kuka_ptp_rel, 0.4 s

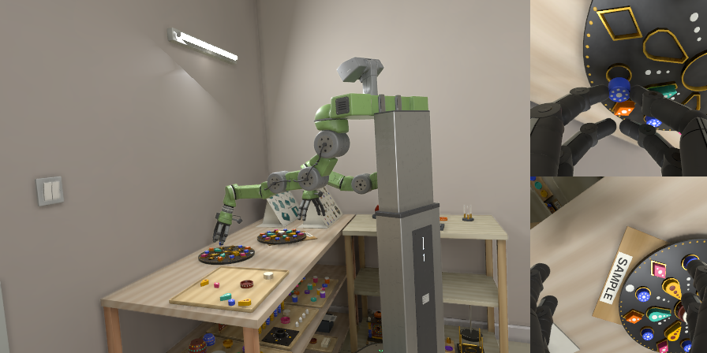R joints -19 -10 74 47 122 145 51, 495 -55 118, 0 0 -100, 0 100 0, 126, tips 18 -74 147, 18 74 147, -18 74 147, -18 -74 147. L joints 15 35 37 15 7 -89 -6, 667 432 57, 13 35 -93, -94 35 0, 17, tips 18 17 147, 18 -16 147, -18 -9 144, -18 9 144. Torso joints 692. Base. Camera -940 1307 497, 80 -60 -7, -60 -80 -7

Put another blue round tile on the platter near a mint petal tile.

R: PTP_REL {A1 0.00, A2 0.04, A3 -0.50, A4 0.28, A5 0.31, A6 -0.39, A7 0.31}
L: PTP_REL {A1 0.00, A2 1.70, A3 -2.68, A4 -1.61, A5 -1.47, A6 3.13, A7 -0.34}
L: GRIP(2.0)
L: SET_thumb({thumb_x 0.0, thumb_y 1.7, thumb_z 1.0})
L: SET_index({index_x 0.0, index_y -2.1, index_z 1.1})
L: SET_middle({middle_x 0.0, middle_y -2.0, middle_z 0.9})
L: SET_ring({ring_x 0.0, ring_y 2.0, ring_z 0.9})
SET_torso({t1 2.3})
